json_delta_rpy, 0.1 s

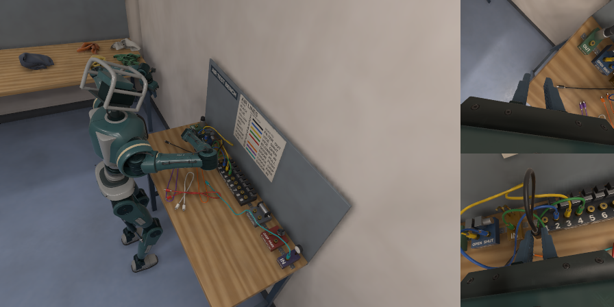R 497 -97 172, 69 -2 -73, -4 -100 -1, 16. L 333 382 285, 25 14 -96, 47 -88 -1, 27. Base. Camera -145 -1115 1344, 44 56 -70, 85 -51 13

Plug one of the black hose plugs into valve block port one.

{"right": {"position": {"x": 16.3, "y": -6.4, "z": -12.0}, "grip": 0.00}}
